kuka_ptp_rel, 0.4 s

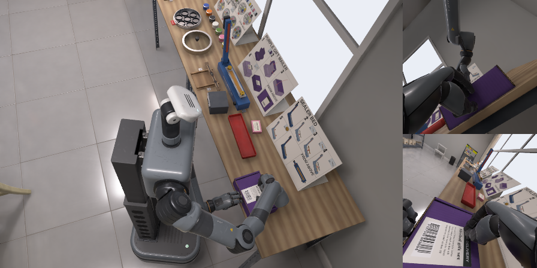R joints 58 24 -80 74 106 -41 -57, 490 93 886, -8 11 -99, -14 98 12, 0, tips 15 45 122, 24 52 125, 6 52 124, -13 51 121. L joints -4 0 -67 72 86 92 -70, 380 7 843, 74 34 -58, -52 -25 -82, 20, tips 17 -28 124, 25 -65 125, 6 -65 125, -14 -66 121. Torso joints 818. Base. Camera 145 -560 2458, 1 51 -86, 99 9 6

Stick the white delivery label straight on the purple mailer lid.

R: PTP_REL {A1 -0.35, A2 6.15, A3 -4.36, A4 11.01, A5 -3.60, A6 5.29, A7 6.08}
L: PTP_REL {A1 0.03, A2 0.00, A3 0.05, A4 -0.10, A5 0.05, A6 -0.05, A7 0.11}
L: GRIP(20.6)
SET_base({forward 0.1, left 0.0, turn_left 0.06})
